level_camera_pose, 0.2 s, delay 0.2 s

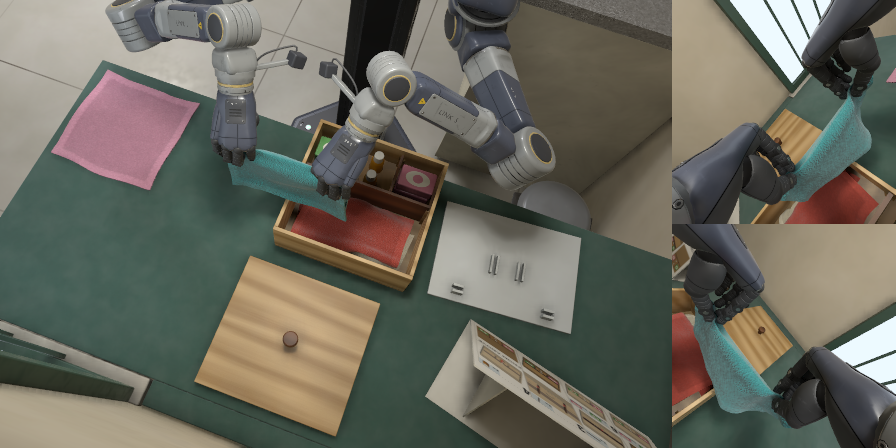R -105 885 472, -1 100 -3, 0 -3 -100, 2, tips 15 30 124, 20 47 125, 2 47 126, -13 47 122, -28 49 110. L 44 885 421, -2 100 -3, 63 3 77, 0, tips 16 -31 124, 21 -46 124, 6 -47 125, -13 -47 121, -28 -49 109. Base. Camera 1130, 6 93 36, 100 -7 0
R474721368499600497500497400002t500500500i500500500m500500500r500500500l500500500 L511721355498600497563503577000t500500500i500500500m500500500r500500500l500500500 B500500500

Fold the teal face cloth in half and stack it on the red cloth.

R490722366499600497501497400000t503527491i499486494m502493496l500501500 L526722353499600497563502577000t502476491i498512493m500507496
